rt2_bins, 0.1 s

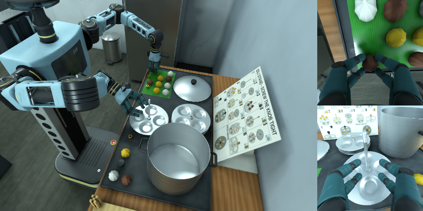R 435 -13 915, 87 -11 -49, -12 -99 0, 38, tips 19 -27 131, 19 27 131, -19 27 131, -19 -28 131. L 381 404 837, 0 0 -100, 0 -100 0, 20, tips 19 18 130, 19 -17 131, -19 -18 131, -19 18 130. Base. Camera 630 -539 1556, -14 66 -74, 96 27 5

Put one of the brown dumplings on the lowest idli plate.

0 120 109 125 133 152 121 167 128 128 128 128 128 128 128 128 128 128 128 128 136 113 136 128 128 128 244 128 128 128 128 128 128 128 128 128 128 128 128 128 128 128
